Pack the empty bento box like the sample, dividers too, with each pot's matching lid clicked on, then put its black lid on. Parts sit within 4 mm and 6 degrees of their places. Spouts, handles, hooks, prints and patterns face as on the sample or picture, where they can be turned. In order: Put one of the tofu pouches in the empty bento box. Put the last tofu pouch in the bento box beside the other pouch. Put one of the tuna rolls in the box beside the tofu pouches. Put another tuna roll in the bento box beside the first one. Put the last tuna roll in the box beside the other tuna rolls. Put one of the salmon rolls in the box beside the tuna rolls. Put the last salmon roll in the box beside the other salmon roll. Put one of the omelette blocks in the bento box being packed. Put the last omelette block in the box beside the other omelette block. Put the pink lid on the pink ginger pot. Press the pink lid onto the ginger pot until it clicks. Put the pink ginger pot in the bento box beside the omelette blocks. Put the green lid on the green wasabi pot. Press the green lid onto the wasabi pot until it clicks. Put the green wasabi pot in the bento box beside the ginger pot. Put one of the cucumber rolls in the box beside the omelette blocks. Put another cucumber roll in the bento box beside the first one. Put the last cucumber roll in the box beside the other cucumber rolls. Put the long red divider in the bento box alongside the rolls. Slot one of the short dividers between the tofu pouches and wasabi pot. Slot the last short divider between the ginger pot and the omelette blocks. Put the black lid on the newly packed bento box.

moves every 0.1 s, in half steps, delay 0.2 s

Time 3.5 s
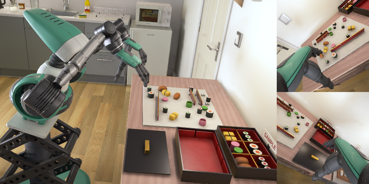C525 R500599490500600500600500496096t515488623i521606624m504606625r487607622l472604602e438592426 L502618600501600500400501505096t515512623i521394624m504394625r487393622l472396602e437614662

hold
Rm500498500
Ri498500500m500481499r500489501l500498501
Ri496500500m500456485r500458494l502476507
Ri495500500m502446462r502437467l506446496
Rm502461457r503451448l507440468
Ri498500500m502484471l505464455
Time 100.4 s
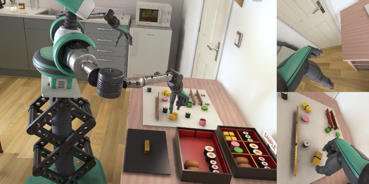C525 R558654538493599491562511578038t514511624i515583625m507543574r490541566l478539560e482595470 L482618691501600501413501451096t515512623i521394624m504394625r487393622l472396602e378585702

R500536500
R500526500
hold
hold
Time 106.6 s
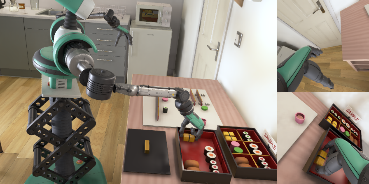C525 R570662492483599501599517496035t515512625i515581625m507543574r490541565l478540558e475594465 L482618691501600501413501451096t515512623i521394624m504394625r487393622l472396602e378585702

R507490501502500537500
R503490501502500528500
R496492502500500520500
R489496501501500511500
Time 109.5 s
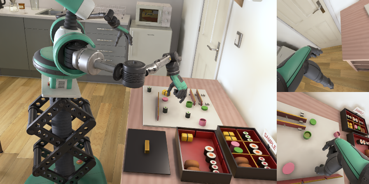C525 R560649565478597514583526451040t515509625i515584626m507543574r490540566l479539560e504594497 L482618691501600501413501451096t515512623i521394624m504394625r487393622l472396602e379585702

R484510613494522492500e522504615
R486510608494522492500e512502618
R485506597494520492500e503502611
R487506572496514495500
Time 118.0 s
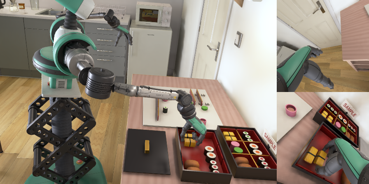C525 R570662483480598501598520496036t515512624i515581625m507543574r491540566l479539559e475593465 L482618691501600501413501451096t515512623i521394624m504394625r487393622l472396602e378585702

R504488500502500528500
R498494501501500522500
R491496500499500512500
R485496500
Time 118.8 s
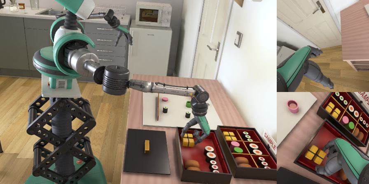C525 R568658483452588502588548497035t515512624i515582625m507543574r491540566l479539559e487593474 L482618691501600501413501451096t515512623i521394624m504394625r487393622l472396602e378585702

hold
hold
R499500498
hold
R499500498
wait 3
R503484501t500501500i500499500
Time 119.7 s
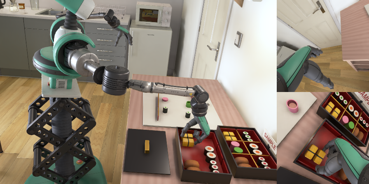C525 R568658483452588502588548497035t515512624i515582625m507543574r491540566l479539559e487593474 L482618691501600501413501451096t515512623i521394624m504394625r487393622l472396602e378585702

R506464504t501505500i501495500m500500498r500500499l500500499
R501442522501494497500t500502500i500498500m499500500r499500500l500500501
R494436545499488494500t500502500i500498500l500500501
R487456577499480489500t500504500i500496500m500500499r500500498l500500499
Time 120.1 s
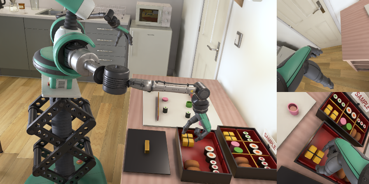C525 R569654483453588502588547497031t515515624i515579625m506543573r490540565l479539559e487593474 L482618691501600501413501451096t515512623i521394624m504394625r487393622l472396602e378585702

R481486601500472487500t500501500i500499500m501500500r501500500l500500499
R478504614502468486500t500504500i500496500m500500499r500500499l500500499
R478506616504468485500t500499500i500501500m500500501r500500501l500500501
R478508616506470484500
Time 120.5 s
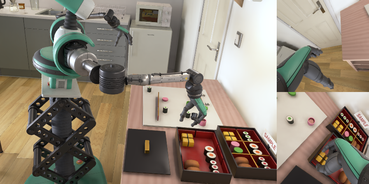C525 R566647500461592495591540512028t515517624i515576625m506543573r491540565l479539559e484591471 L482618691501600501413501451096t515512623i521394624m504394625r487393622l472396602e378585702

R478508616507470486500r500500501e507496506
R478506616507468486500
R478506616507468486500
R476510615507470486500
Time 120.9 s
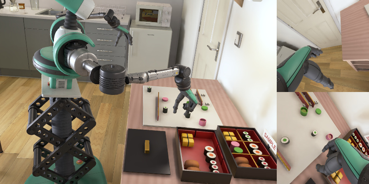C525 R562648524473596490589529534029t515517624i515577625m506543574r490540566l478539559e484591471 L482618691501600501413501451096t515512623i521394624m504394625r487393622l472396602e378585702

R479508611509470487500
R479506613511468486500
R479508613511468486500e529504529
R479508613510468489500e535502537
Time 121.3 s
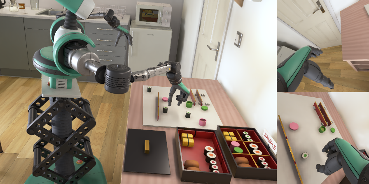C525 R558650548485598490582518555029t515516624i515577625m506543574r490540566l478539559e489592475 L482618691501600501413501451096t515512623i521394624m504394625r487393622l472396602e378585702

R479506611510470489500
R479508607513472490500
R483506596513474490500
R486504570510480493500
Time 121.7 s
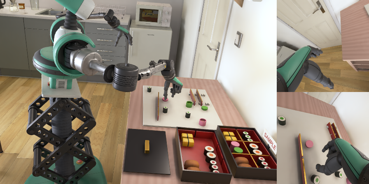C525 R553652572495600495568507573029t515516624i515577625m506543574r490540566l478539559e496593483 L482618691501600501413501451096t515512623i521394624m504394625r487393622l472396602e378585702

R490504546506486495500
R497502521
hold
hold
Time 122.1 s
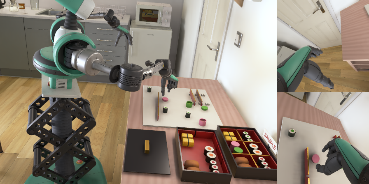C525 R551653586500600500558500582029t515516624i515577625m506543574r490540566l478539559e500596490 L482618691501600501413501451096t515512623i521394624m504394625r487393622l472396602e378585702

R499498498
R499500498
R500510500
R500524500
R500540500
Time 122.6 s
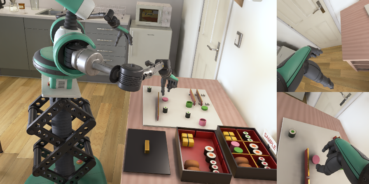C525 R551653586501600501558499581029t515516624i515577625m506543574r490540566l478539559e500596490 L482618691501600501413501451096t515512623i521394624m504394625r487393622l472396602e378585702

R500546500e503506507
R500538500e503504507
R500524500e502504504
Re497510499
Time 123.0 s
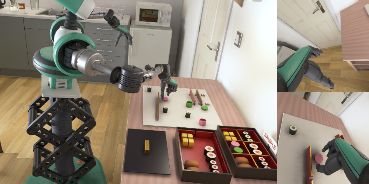C525 R551660586500600500558500581029t515516624i515577625m506543574r490540566l478539559e501598491 L482618691501600501413501451096t515512623i521394624m504394625r487393622l472396602e378585702

hold
R500498500
hold
hold
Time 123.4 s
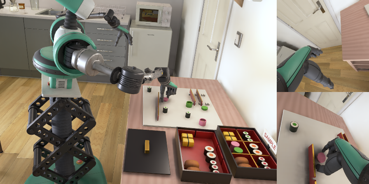C525 R551663586501600501558499581029t515516624i515577625m506543574r490540566l478539559e501599491 L482618691501600501413501451096t515512623i521394624m504394625r487393622l472396602e378585702

hold
Rt500505500i500496500
hold
Ri500496500
Rt500504500i500496500
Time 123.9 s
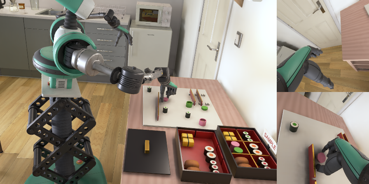C525 R551664586500600501558499581027t515517624i515576625m506543574r490540566l478539559e501599491 L482618691501600501413501451096t515512623i521394624m504394625r487393622l472396602e378585702

Ri500496500
Rt500503500i500496500
Rt500500501i500499500
Rt500503500i500497500
Rt500507499i500494499m500500497r500500497l501500497
hold
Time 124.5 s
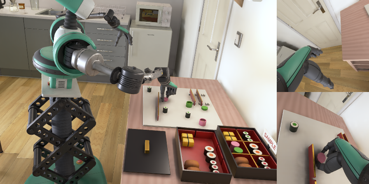C525 R551663586501600501558499581020t515522625i515571625m506543574r490540566l478539559e501599491 L482618691501600501413501451096t515512623i521394624m504394625r487393622l472396602e378585702

R500490500t500508498i501492498m500500497r500500497
R499474498i501492499m500500497r500500497l500500498
R512462483m500500497r500500497l500500498
R530462455500504500500m500500497r500500497l500501498
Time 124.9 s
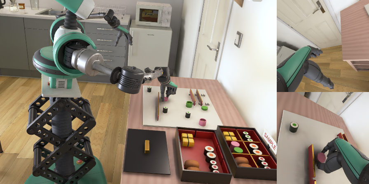C525 R551662586500600501558499581018t515524624i515570625m506543570r490540563l479539557e501599491 L482618691501600501413501451096t515512623i521394624m504394625r487393622l472396602e378585702

R549470429500506500500
R561482412500508500500m500500497r500501498l500501498e479490468
R567490405500508500500e481490473
R568492403500508500500e483494477
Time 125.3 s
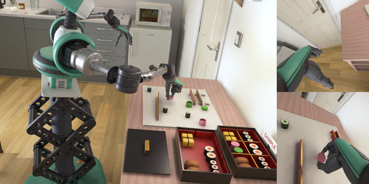C525 R558655576501600501560499580017t515524624i515570626m506543567r490540559l479540554e498597487 L482618691501600501413501451096t515512623i521394624m504394625r487393622l472396602e378585702

R567492405500508500500t501507499m500501499r499501499l500501499e489500485
R567492405500508500500e491500489
R566492404498508501500e496498495
R566492404498508501500
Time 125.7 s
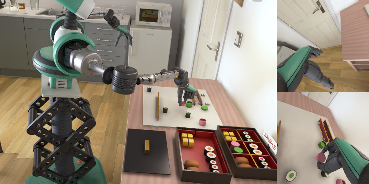C525 R573654556501600501565499576018t515524624i515570626m506544565r490541558l478541552e495596482 L482618691501600501413501451096t515512623i521394624m504394625r487393622l472396602e378585702

R566494408500508500500
R562498414499508498500
R550504431499506498500
R532512454499504498500
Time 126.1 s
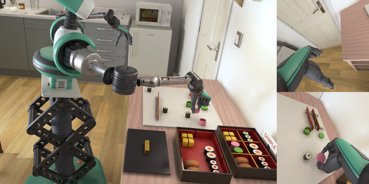C525 R587652536500600501569499572018t515524624i515569626m506544564r490541558l478541552e495596483 L482618691501600501413501451096t515512623i521394624m504394625r487393622l472396602e378585702

R515514475
hold
R502500499
hold
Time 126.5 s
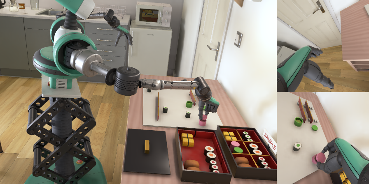C525 R593654527501600501571499570018t515524624i515569626m506544564r490541558l478541552e497598486 L482618691501600501413501451096t515512623i521394624m504394625r487393622l472396602e378585702

hold
R500508500
R501516502
R501518502502502499500
R500514500
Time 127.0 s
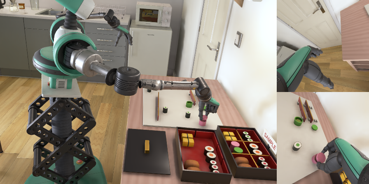C525 R593656528501600500571499570018t515524624i515569626m506544564r490541558l478541552e497598486 L482618691501600501413501451096t515512623i521394624m504394625r487393622l472396602e378585702

R499508498
hold
hold
Rt500504499i500496499
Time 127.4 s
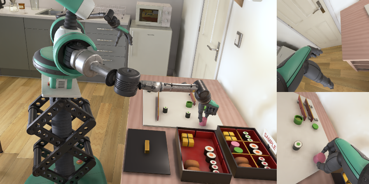C525 R593658528502600501572498570018t515524624i515569626m506544564r490541558l478541552e497600486 L482618691501600501413501451096t515512623i521394624m504394625r487393622l472396602e378585702

Rt500499500i500499500
Ri500501500
Rt500499500i500502500
Rt500498500i500502500
Rt500497500i500503500
Rt500495500i500506500m500499504r500500502l500500502
Rm500500506r500500504l501497503
Rt500497500m500500506r500499503l501498504
Rm500500505r500500502l500500502
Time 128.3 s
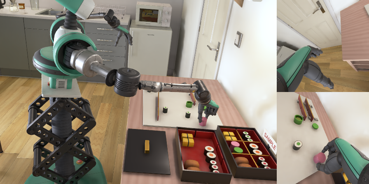C525 R593658528502600501572498570025t515519624i515575626m506544565r490541558l478541553e497600486 L482618691501600501413501451096t515512623i521394624m504394625r487393622l472396602e378585702

R500492500m500500504r500500502l500500502
R500478500i500499500r500500502
R489474490r500500502l500500502
R470484472503500497500r500500502
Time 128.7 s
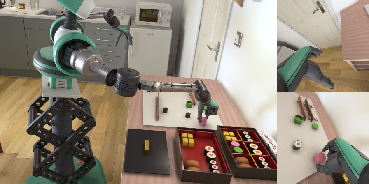C525 R593658528502600501572498570029t515517624i515578626m506544573r490541562l478540556e497599486 L482618691501600501413501451096t515512623i521394624m504394625r487393622l472396602e378585702

R465500468505500496500r500500502l501500502e465492457
R478514477e478496475
R492520493502498499500r500499501
R497528499
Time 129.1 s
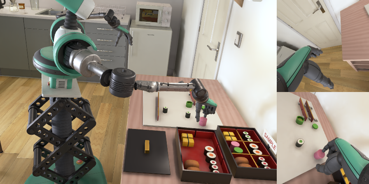C525 R589655523503600503572496569029t515517624i515577626m506544574r490541565l478540559e492598479 L482618691501600501413501451096t515512623i521394624m504394625r487393622l472396602e378585702

R499536498i501500500
R498542496
R498548496
R498548496
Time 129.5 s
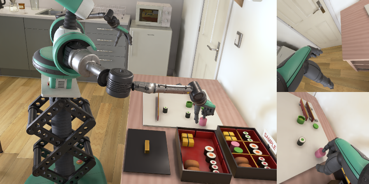C525 R588656523506600505571492570029t515517624i514577625m506544574r490540566l479539559e491598478 L481618691501600501413501451096t515512623i521394624m504394625r487393622l472396602e378585702

hold
R497546497
R497536497i501501502
R497520497
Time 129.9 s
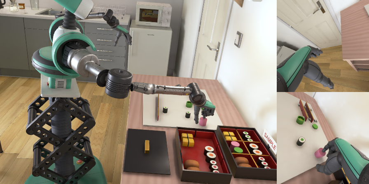C525 R588656523508599507571489569029t515517624i515576624m506544574r490540566l479539559e491599478 L481618691501600501413501451096t515512623i521394624m504394625r487393622l472396602e378585702

R498508496
R499502498
R505498506i501499501
R517494518494500507500
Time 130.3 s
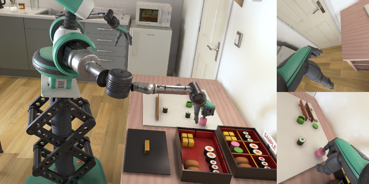C525 R588656522506600505571492570029t515517624i515578626m506544574r490540566l479539559e491598478 L481618691501600501413501451096t515512623i521394624m504394625r487393622l472396602e378585702

R526492528494500507500
R529492530494500505500i500500499
R522494523i499500499
R509498511498500501500
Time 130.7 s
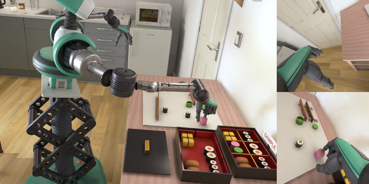C525 R591655525502600503571497570029t515517624i516577627m506544574r490540566l479539559e495598482 L482618691501600501413501451096t515512623i521394624m504394625r487393622l472396602e378585702

hold
hold
hold
R503510503
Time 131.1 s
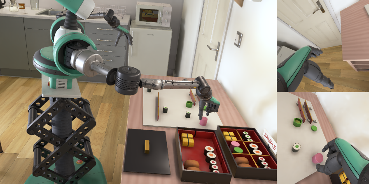C525 R594654528501600501571499570029t515517624i515577626m506544574r490540566l479539559e498598486 L482618691501600501413501451096t515512623i521394624m504394625r487393622l472396602e378585702

R504520505
R504522505
R501518502
R500510500
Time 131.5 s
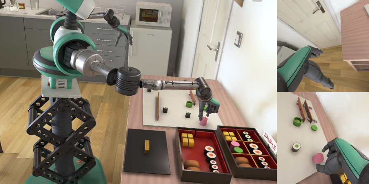C525 R594656529501600501571499570029t515517624i515577626m506544574r490540566l479539559e498599487 L482618691501600501413501451096t515512623i521394624m504394625r487393622l472396602e378585702

hold
hold
Rt500503500i500496500
Rt500505500i500494500
Ri500494500
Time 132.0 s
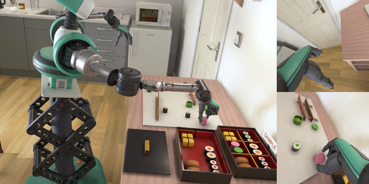C525 R594658529501600501571499570029t515517624i515577626m506544574r490540566l479539559e498600488 L482618691501600501413501451096t515512623i521394624m504394625r487393622l472396602e378585702

Rt500504500i500494500
Rt500504500i500494500
Rt500504500i500493500
Rt500502500i500496499
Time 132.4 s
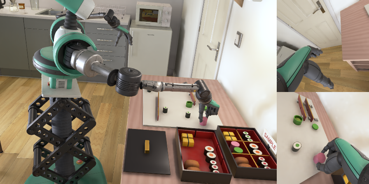C525 R594658529501600501571499570021t515521624i515570626m506544574r490540566l479539559e498600488 L482618691501600501413501451096t515512623i521394624m504394625r487393622l472396602e378585702

Rt500507499i501492498m500500498r500501498l500500498
Rt501509498i502491497m500500497r500500497
R499492498t501512498i501490498m500500497r500500497l501500497
R499482498t501511498m500500497r500500497
